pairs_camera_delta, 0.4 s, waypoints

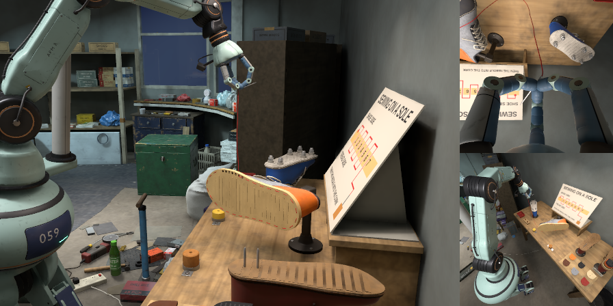R 39 -200 1268, 43 89 16, 57 -40 72, 0, tips 0 -6 133, 5 5 133, -5 5 134. Base. Camera 505, 0 -97 -23

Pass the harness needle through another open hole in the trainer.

position x=+19 y=+36 z=-83 rotation rx=+9.4 ry=+29.9 rz=+8.9 grip=+7 thumb thumb_x=+0 thumb_y=+14 thumb_z=-12 index index_x=-16 index_y=-12 index_z=-17 middle middle_x=+18 middle_y=-12 middle_z=-18 | base forward=+0 left=+0 turn_left=+0.0
